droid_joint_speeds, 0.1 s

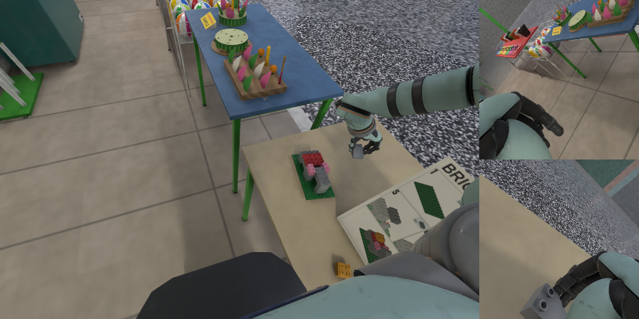R joints 87 84 -119 103 -136 92 -55, 375 -515 93, 0 -1 -100, -34 -94 1, 26, tips 13 19 104, 17 57 105, 4 58 105. L joints 146 131 -109 127 133 -96 39, 331 396 410, 0 0 -100, -96 29 0, 28, tips 13 -11 104, 13 -67 105, 5 -37 62. Torso joints 272. Base. Camera 113 -22 607, 53 -19 -83, -29 -96 3

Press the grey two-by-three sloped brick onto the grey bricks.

[0.15, -0.22, -0.02, 0.86, -0.41, 0.45, 0.51, 0.86, 0.000, 0.000, 0.000, 0.000, 0.000, 0.000, 0.000, 0.000, 0.000, 0.00, 0.00, 0.00, 0.00, 0.00, 0.00, 0.00, 0.65, 0.000, 0.000, 0.000, 0.000, 0.000, 0.000, 0.000, 0.000, 0.000, 0.000, 0.000, 0.000, 0.00]
